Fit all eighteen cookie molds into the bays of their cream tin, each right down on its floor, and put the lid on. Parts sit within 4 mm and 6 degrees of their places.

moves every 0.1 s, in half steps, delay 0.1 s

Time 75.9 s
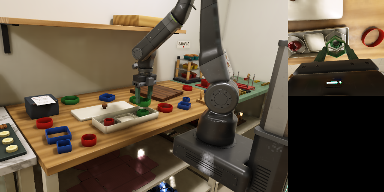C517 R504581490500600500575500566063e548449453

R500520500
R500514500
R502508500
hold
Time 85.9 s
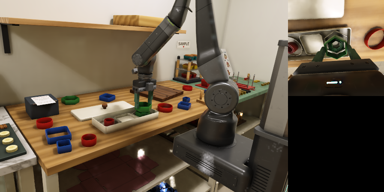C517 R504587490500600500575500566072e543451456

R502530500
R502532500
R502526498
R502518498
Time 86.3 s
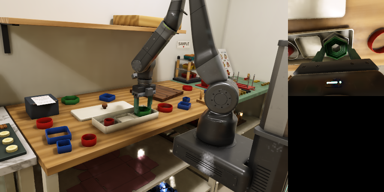C517 R504593490500600500575500566072e537453458

R502510500
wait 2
R502500500500500500510
R502500500500500500506
hold
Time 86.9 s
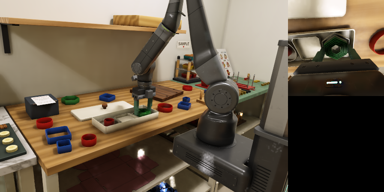C517 R504595490500600500575500566072e534454459

hold
hold
hold
hold
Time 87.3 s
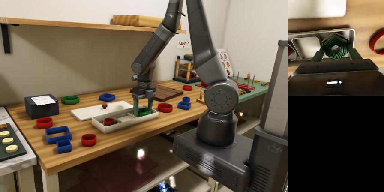C517 R504595490500600500575500566078e534454459

hold
R500468498
R500442498
R502454498
hold
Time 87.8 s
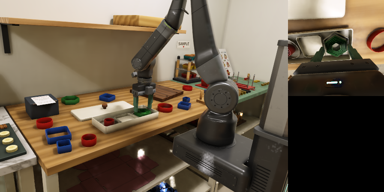C517 R504589490500600500575500566078e540452457

hold
hold
R478488508500500500518
R454478517
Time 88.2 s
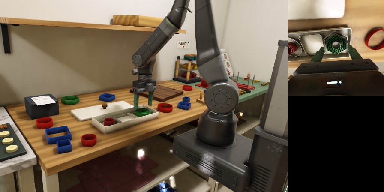C517 R504587490500600500575500566078e542451456

R432478523500498500500
R419482528
R410486530500498500500
R408490532500498502500
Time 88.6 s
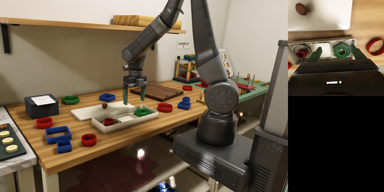C517 R491583495500600500575500567096e537453458

R408494532500498502500
R408496532500498500500
R408498532500498500500
R408498532500498502500
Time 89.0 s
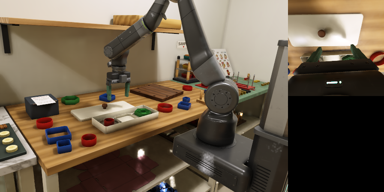C517 R470581502500600500573500568096e525460462

R408498532500496502500
R408498532
R408498532502498500500
R408498532
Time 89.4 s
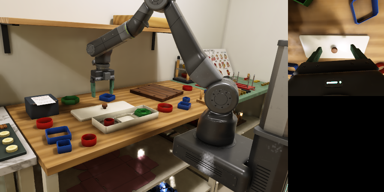C517 R450581510500600499572500569096e512470467

R408498532500498502500
R408500532500498502500
R408502532500498502500
R408506530502498502500
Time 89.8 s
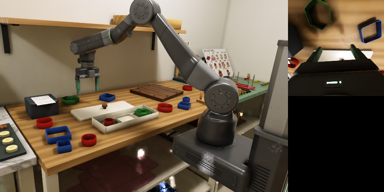C517 R429581517501600500571500570096e499483472

R416510530502498502500
R425514525
R445516521500498502500
R462518515
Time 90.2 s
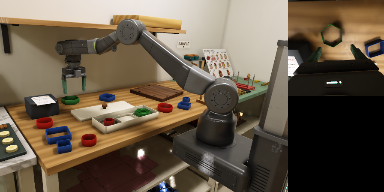C517 R410584523500600500570500571096e487504476

R482520509
R496520501
R502512500
hold
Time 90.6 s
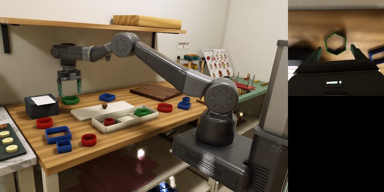C517 R405589525500600500570500572096e483514478

hold
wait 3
R502496498
hold
hold
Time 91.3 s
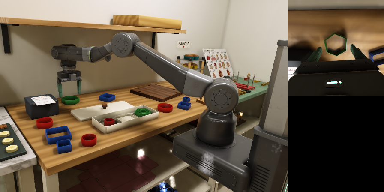C517 R405589525500600500570500572096e483514478

hold
R504516499
R504532499
R502532498
R502520498
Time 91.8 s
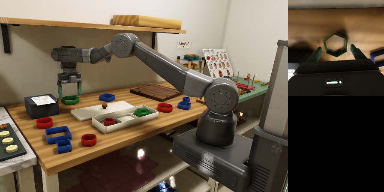C517 R405593525500600500570500572096e483515478

hold
hold
hold
R504498501500500500482
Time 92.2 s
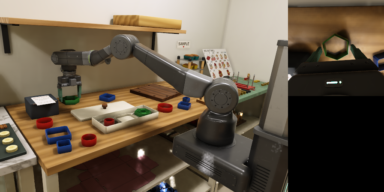C517 R405596525500600500570500572096e482516478

hold
hold
hold
hold
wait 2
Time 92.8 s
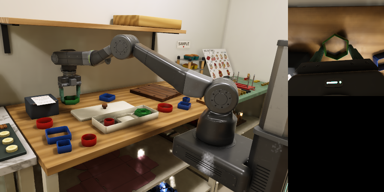C517 R405596525500600500570500572081e482516478

hold
R502472498
R506448499500498500500
R524446493500494500500
R550462484500488500500
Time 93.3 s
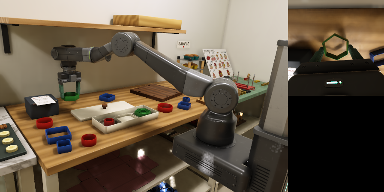C517 R406589525500600500569500573081e483513477

R572468476500480500500
R588472471500476500500
R597478467500474500500
R601482466500474498500
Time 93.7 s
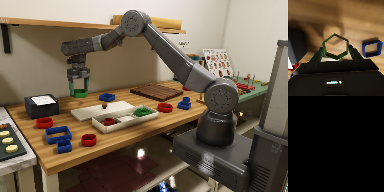C517 R421583519499600500557500582081e493493474

R601484466500474498500
R601488466500472498500
R603488466498472500500
R603488466498472500500
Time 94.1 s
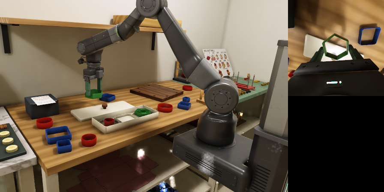C517 R443580512500600500539500592081e507475468

R601488468500474498500
R601490468500474498500
R601490466500472500500
R601490466500472500500
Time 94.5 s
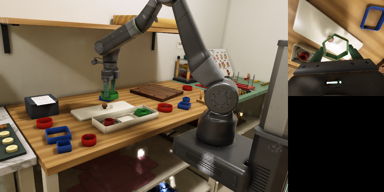C517 R464578504500600500519500598081e521462463

R601492466500474498500
R601494468500474498500
R599496467498474500500
R592500468498474500500
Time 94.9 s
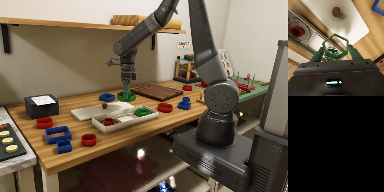C517 R486577497500600500499500600081e536453458

R581506472500478500500
R566510477500482498500
R548512483500486498500
R533514490500492500500
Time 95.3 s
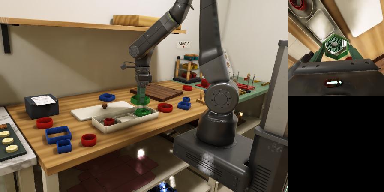C517 R502579491500600500483500599081e547449454

R517518495500496500500
R507522497
R500522498
R500516500
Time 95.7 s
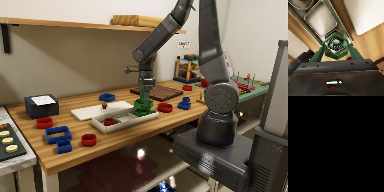C517 R505583490500600500480500598081e546449454

hold
hold
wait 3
R500500500
hold
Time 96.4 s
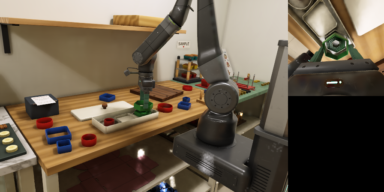C517 R505585490500600500480500598081e544450455

R500500500
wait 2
R500506498
R500512498
R500520500
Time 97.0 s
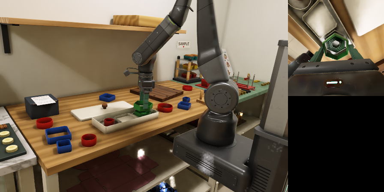C517 R505585490500600500480500598081e544450455

R500524500
R502524500
R502520500
R504518501
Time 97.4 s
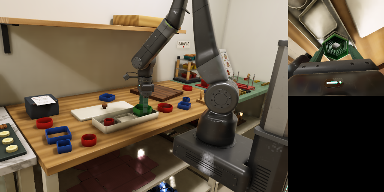C517 R504590490500600500480500598081e539452457

R502520498
R502516498
R500510500
R502504500
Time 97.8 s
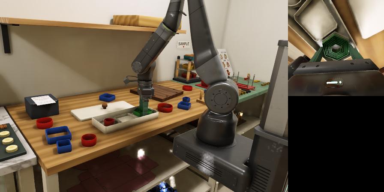C517 R505594490500600500480500598081e535454459

hold
hold
R502500500500500500510
R502500500500500500509
hold
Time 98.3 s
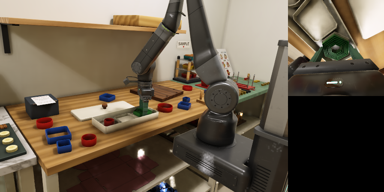C517 R505595490500600500481500598081e535454459

hold
hold
R500500498
hold
hold
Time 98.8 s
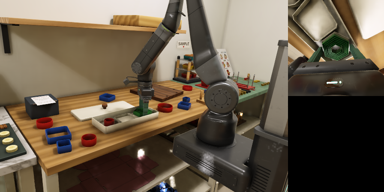C517 R505595490500600500480500598090e534454459

hold
R502470500
R500444498
R490446480
R474464458
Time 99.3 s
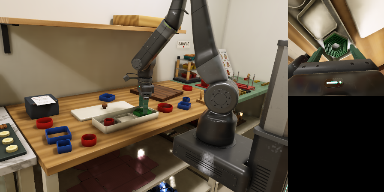C517 R504589490500600500480500598090e540452457

R459476441
R451482429
R447486420
R446490417
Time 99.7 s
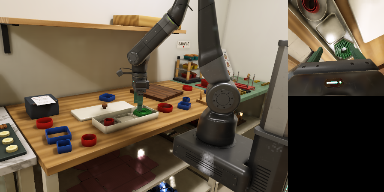C517 R496583478500600500480500598090e543450449

R444494417
R444498417
R444498415
R444498415
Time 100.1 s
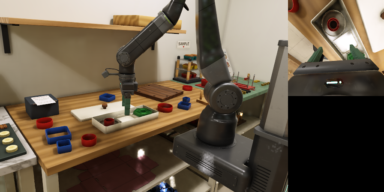C517 R484582460501600501480500598090e539451442

R446500417
R446500417
R446502417
R445506419
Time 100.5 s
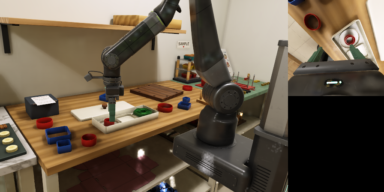C517 R471582442500600501481500598090e532454434

R448510424
R456516434
R467518450
R479518465
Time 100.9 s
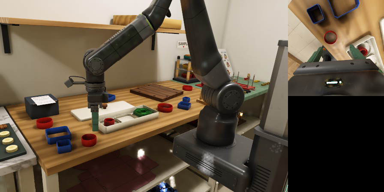C517 R460584425500600500481500598090e524459426

R490520482
R497522495
R502514502
hold
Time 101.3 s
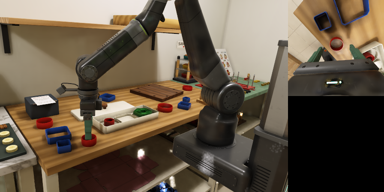C517 R456589420500600500480500598090e519462423

hold
hold
hold
R498518502500500500477
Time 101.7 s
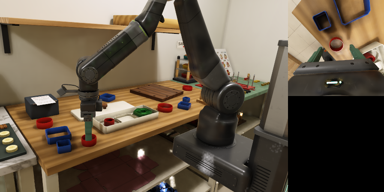C517 R456589421500600500480500598090e519462423

R497534504
R497532504
R502518502
R502508500
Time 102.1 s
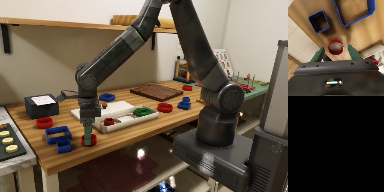C517 R456595421500600500480500598068e515465422

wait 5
R502498500500500500482
hold
hold
hold
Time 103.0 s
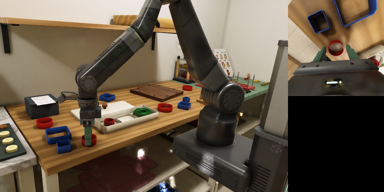C517 R456596421500600500480500598067e515466422

hold
hold
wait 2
R502474502
R503450505
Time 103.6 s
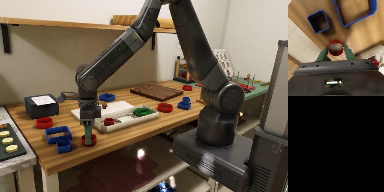C517 R456595421501600500480500598053e515466422

R509446524
R517456546
R524460570
R529462588
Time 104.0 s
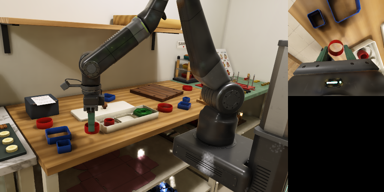C517 R458585428500600500480500598053e522460426

R532470594
R532480594
R528490583
R524498570
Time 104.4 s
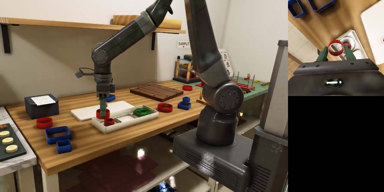C517 R465579448500600500481501598053e529455436

R518504553
R513508537
R508516520
R503522505
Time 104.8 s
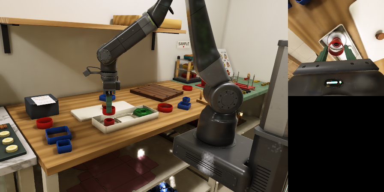C517 R468581458500600500480500598053e530455441

R502520500
R502514500
R502506500500500502500
hold
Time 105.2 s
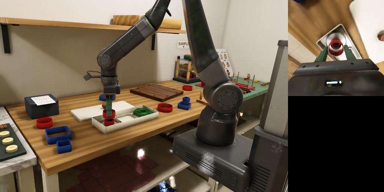C517 R468585458500600500480500598053e527456441

hold
hold
R502504500
R504512501
R504520501
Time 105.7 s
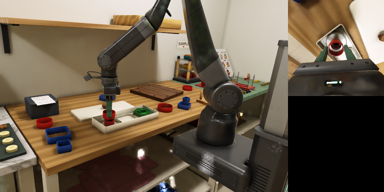C517 R468586458500600500480500598053e526456441

R502524500
R502528500
R502530500
R502526500
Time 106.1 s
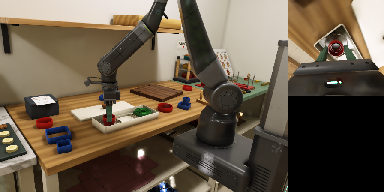C517 R468591458500600500480500598053e522459441

R502518500
hold
hold
R502500500
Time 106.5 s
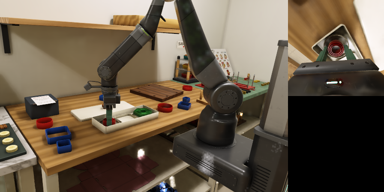C517 R468595458500600500480500598053e519461441

hold
R502500500500500500524
hold
hold
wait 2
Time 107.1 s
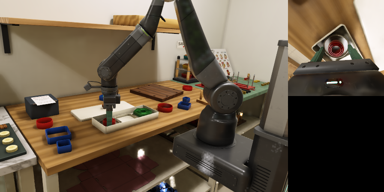C517 R468595458500600500480500598077e519461441

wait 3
R502470500
R498442500
R478444498500506500500
R452464494500512500500
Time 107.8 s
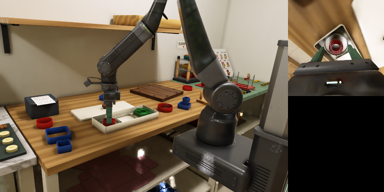C517 R468589458500600500480500598077e523458441

R426476491500518500500
R411480488500520500500
R403486486500522500500
R399492485500524500500
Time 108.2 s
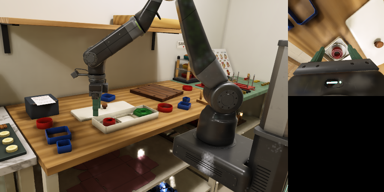C517 R453583456500600500492500600077e519461440

R397496487500524502500
R398498487500524502500
R398500487500524502500
R398504487500524500500
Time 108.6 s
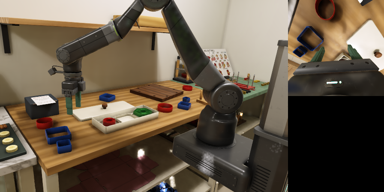C517 R430582454500600500511500599077e506471439

R407508487500522500500
R419514487500520502500
R438516491500516502500
R458518495500510502500
